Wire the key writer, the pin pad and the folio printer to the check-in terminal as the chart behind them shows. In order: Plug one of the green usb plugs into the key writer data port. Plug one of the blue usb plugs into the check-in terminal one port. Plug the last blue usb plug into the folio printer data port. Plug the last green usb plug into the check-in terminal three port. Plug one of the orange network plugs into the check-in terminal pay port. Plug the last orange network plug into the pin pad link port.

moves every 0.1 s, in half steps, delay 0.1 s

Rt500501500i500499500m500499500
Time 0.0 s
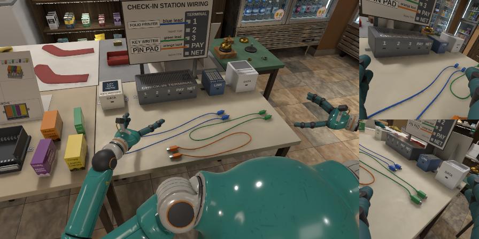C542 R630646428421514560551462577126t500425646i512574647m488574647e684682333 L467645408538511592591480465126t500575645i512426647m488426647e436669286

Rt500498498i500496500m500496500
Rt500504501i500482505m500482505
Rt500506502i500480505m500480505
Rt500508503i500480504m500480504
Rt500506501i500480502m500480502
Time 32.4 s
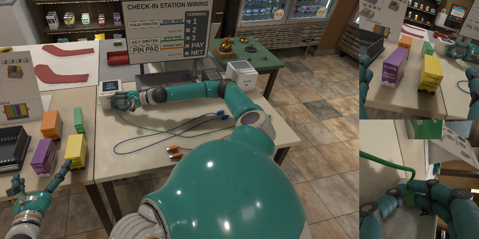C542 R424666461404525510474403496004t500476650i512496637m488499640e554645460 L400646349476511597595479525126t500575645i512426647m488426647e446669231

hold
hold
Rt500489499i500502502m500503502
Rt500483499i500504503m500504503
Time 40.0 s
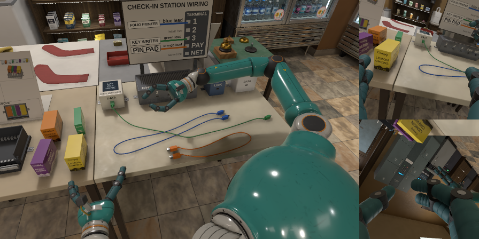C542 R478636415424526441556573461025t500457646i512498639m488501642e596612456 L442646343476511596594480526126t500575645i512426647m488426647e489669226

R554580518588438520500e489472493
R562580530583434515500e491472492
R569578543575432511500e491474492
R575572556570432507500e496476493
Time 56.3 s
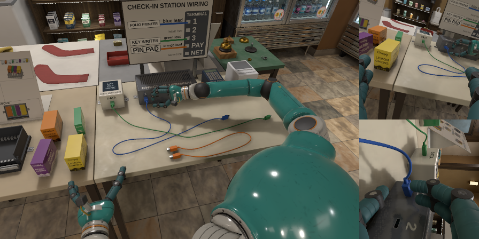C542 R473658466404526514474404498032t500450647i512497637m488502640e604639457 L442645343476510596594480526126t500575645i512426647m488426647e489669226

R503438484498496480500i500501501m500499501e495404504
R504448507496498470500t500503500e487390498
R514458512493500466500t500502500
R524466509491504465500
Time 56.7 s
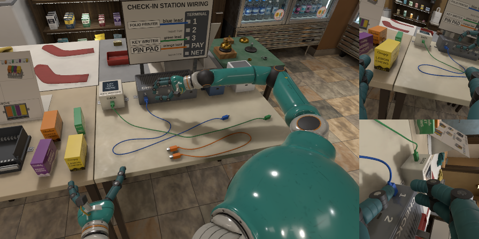C542 R474646463408538512462408500026t500456646i512497638m488501641e602623457 L442645343476510596594480526126t500575645i512426647m488426647e489669226

R531476505488508464500
R534484501489510466500
R539490502489512466500
R543494503489516468500
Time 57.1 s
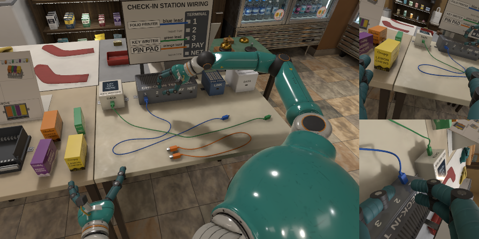C542 R482641464423563512438422511025t500458646i512497639m488501642e601610455 L442645343476510596594479526126t500575645i512426647m488426647e489669226

R544498500488518468500
R546504498488518468500
R547506497488518470500
R548508499488520470500
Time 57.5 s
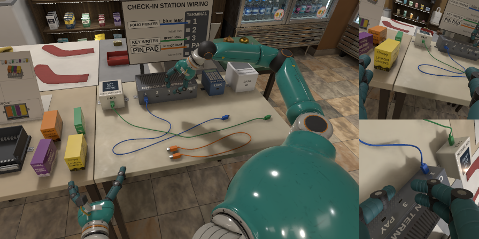C542 R492641464441580514425440526025t500458646i512497639m488501642e600605454 L442645343476510596594480526126t500575645i512426647m488426647e489669226

R551510500488520470500
R550512498488520470500e494480494
R550514498491522471500
R549514497491522471500
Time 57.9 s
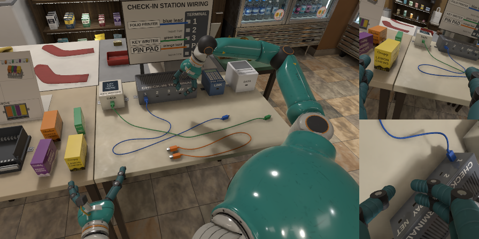C542 R504644463462591513419460543025t500458646i512497639m488501642e600601453 L442645343476510596594480526126t500575645i512426647m488426647e489669226

R552516498489522472500
R552518498489522472500
R554520497489522472500
R554520497489522472500
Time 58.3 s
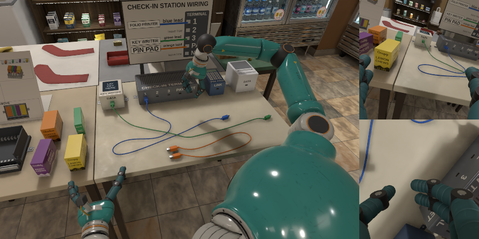C542 R516648462483598510422481559025t500458646i512497639m488501642e599600453 L442645343476511596594480526126t500575645i512426647m488426647e489669226

R554520497489524472500
R556522497489524472500
R556524497489524474500
R556526497489524474500
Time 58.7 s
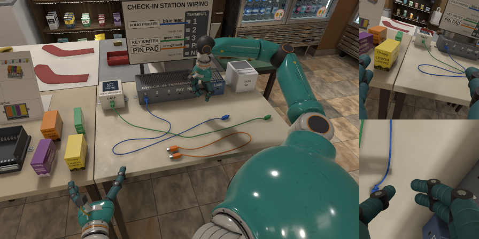C542 R527652461501600503430499571025t500458646i512497639m488501642e599601453 L442645343476511596594480526126t500575645i512426647m488426647e489669226

R556526497489524472500
R556524497489524474500e504502501
R556526497491524473500
R558526496491524473500
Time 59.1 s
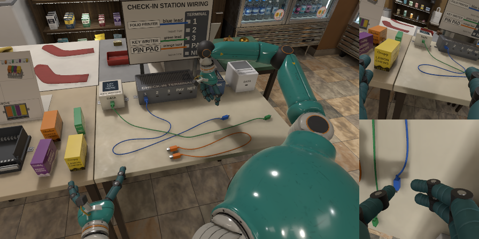C542 R539657460520598493446517582025t500458646i512497639m488501642e601602453 L442646343476511596594479526126t500575645i512426647m488426647e489669226

R558528498489524474500
R552524498491522478500
R528514497496512487500
hold
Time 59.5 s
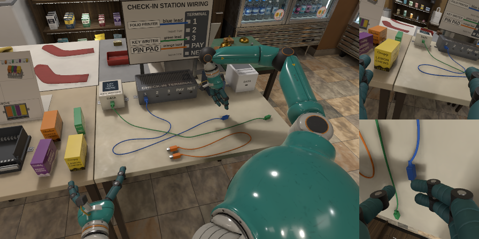C542 R551663459535592481465532588025t500458646i512497639m488501642e603605454 L442645343476511596594480526126t500575645i512426647m488426647e489669226

hold
R499500503500500500500
R501500502
R500500500
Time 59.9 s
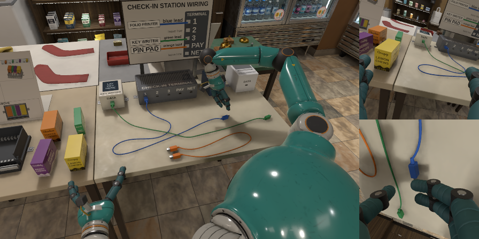C542 R553663459537591480467533589025t500458646i512497639m488501642e603605454 L442645343476511596594480526126t500575645i512426647m488426647e489669226

hold
R499520490
R499550477500502500500
R500560479
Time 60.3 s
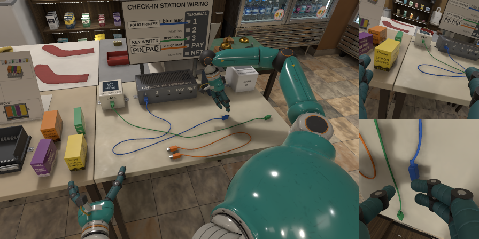C542 R552668456537591480468533589025t500458646i512497639m488501642e603607455 L442645343476510596594480526126t500575645i512426647m488426647e489669226

R499550490
R499538496
R500528500
R500518500
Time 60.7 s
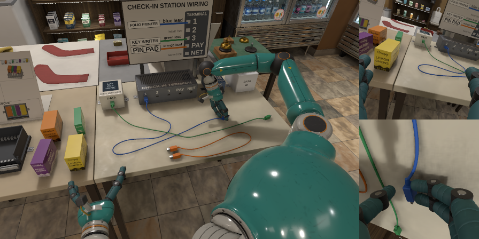C542 R552677455537591480468533589025t500458646i512497639m488501642e602611456 L442645343476511596594480526126t500575645i512426647m488426647e489669226

Re497494499
Ri500501502
Ri500503503
Rt500504499i500503503m500497497
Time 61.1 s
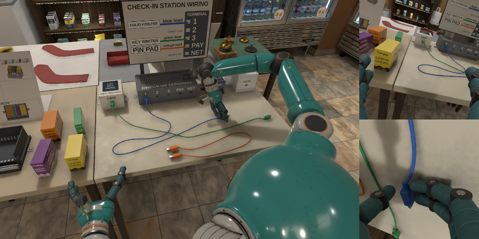C542 R552678455537591480468533589024t500458646i512496638m488501642e602610456 L442645343476510596594480526126t500575645i512426647m488426647e489669226

Rt500519500i500503502
Rt500515502i500499498
Rt500514502i500498496
Rt500514500i500497495m500499500
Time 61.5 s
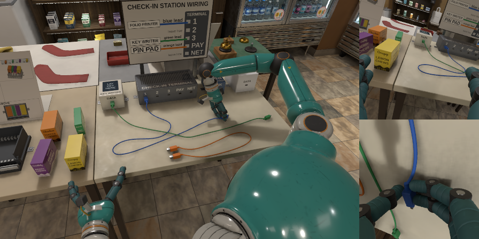C542 R552678455537591480468533589008t500472648i512495637m488498639e602610456 L442645343476511596594479526126t500575645i512426647m488426647e489669226

Rt500516499i500498497m500498500
Rt500518497i500499500
Rt500519496m500495499
Ri500496500m500493498
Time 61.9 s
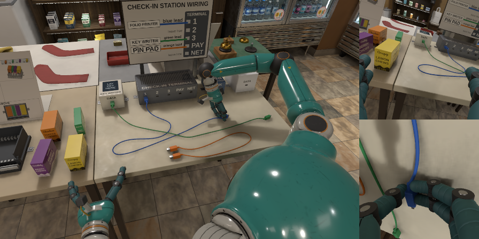C542 R552677455537591479468533589005t500477649i512497637m488500641e602610456 L442645343476510596594480526126t500575645i512426647m488426647e489669226

Ri500493498m500490495
Ri500491497m500488493
hold
Ri500498498m500497498
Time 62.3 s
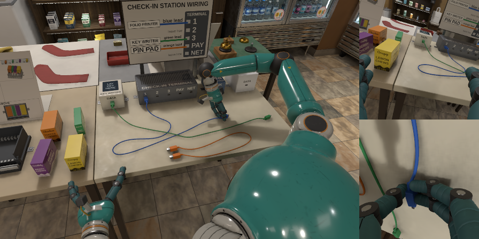C542 R552677455537591479468533589005t500476649i512496638m488500641e602610456 L442645343476510596594480526126t500575645i512426647m488426647e489669226

Ri500498497m500496497
R501494502i500497495m500493495
R501482502i500494494m500490493
R501456502i500491493m500486491
R500432500i500488492m500485490
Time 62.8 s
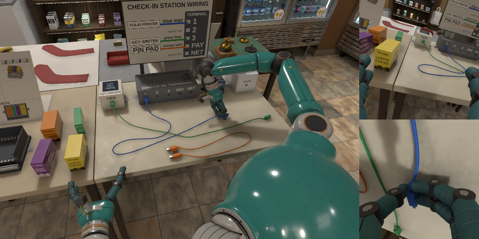C542 R552673455537591479468533589005t500478649i512498636m488502640e603608455 L442645343476511596594479526126t500575645i512426647m488426647e489669226

R500442500i500488494
R500474500
hold
Ri500498499m500496499
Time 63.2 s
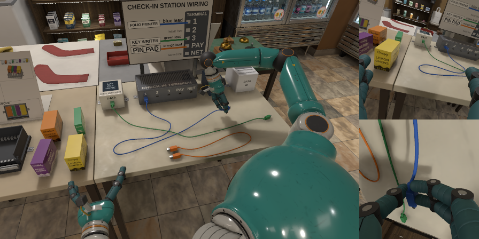C542 R552665455537591479468533589004t500477649i512497637m488501639e603606455 L442645343476511596594480526126t500575645i512426647m488426647e489669226

Ri500496498m500494499
Ri500494497m500491498
R502478493i500490495m500488496
R503448484i500488494m500487494
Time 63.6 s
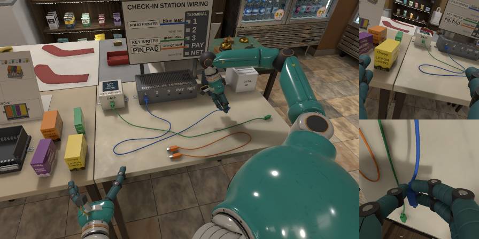C542 R552664455537591479468533589004t500478649i512498637m488501642e604605454 L442645343476511596594480526126t500575645i512426647m488426647e489669226

R506432479i500488493m500485490
R508432479i500487492m500485490e505464488
R506456485e503468489
R502482493e501488496
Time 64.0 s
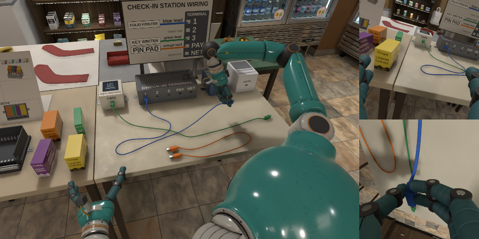C542 R553651450536591480468533589004t500476650i512495637m488499641e605599452 L442646343476510596594479526126t500575645i512426647m488426647e489669226

hold
hold
hold
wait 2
R500500500500502500500
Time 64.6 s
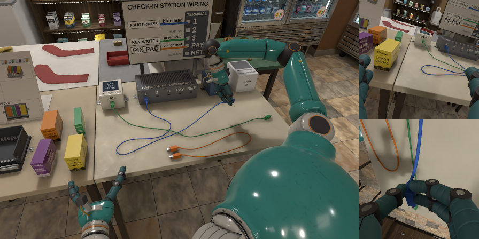C542 R553650450537591479468533589004t500476650i512495637m488499641e605599452 L442645343476510596594480526126t500575645i512426647m488426647e489669226

R502502499502506499500
R504506499503510501500
R505508496503514501500
R507510496504518501500
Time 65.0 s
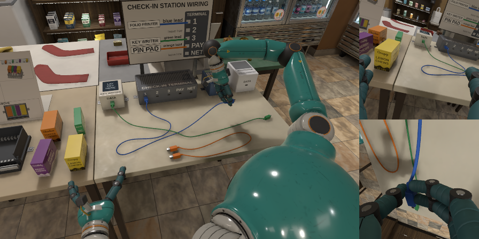C542 R554651450535591478473532591004t500476650i512495637m488499641e607599452 L442645343476511596594480526126t500575645i512426647m488426647e489669226

R507512496507522502500
R509512495507526502500
R510512492507530502500
R510514492509532501500
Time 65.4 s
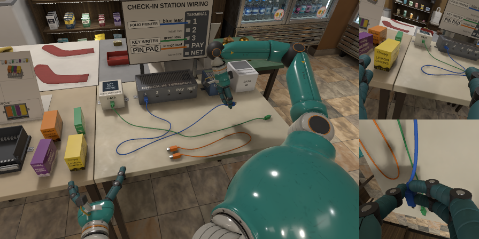C542 R555654449530593477489527596004t500476650i512495637m488499641e612599452 L442645343476510596594480526126t500575645i512426647m488426647e489669226

R510516492511536501500
R510516492511540501500
R510514491513542500500
R510512492514544498500
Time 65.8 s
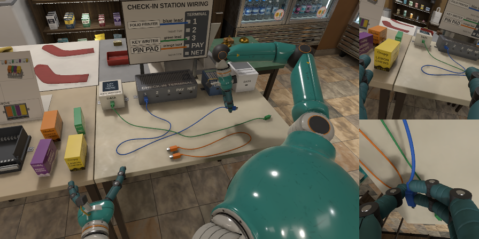C542 R557657447523594477516520597004t500476650i512495637m488499641e618600452 L442645343476510596594480526126t500575645i512426647m488426647e489669226

R508512493514548498500
R508512493515550495500
R508512493515552493500
R509510495514554491500
